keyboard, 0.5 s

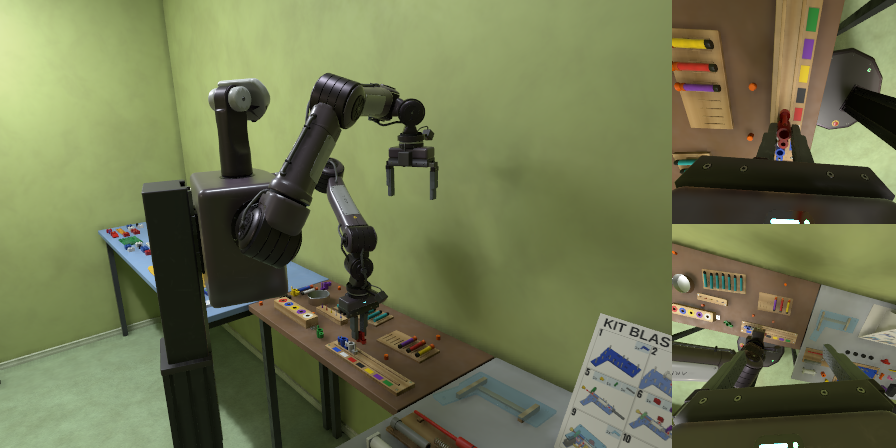R 187 254 1237, 0 100 0, 82 0 -58, 110. L 32 653 1236, -3 100 4, -81 0 -59, 19. Base. Camera 741, -1 26 97, 100 5 0

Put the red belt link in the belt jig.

R> w1 L> f13 x8
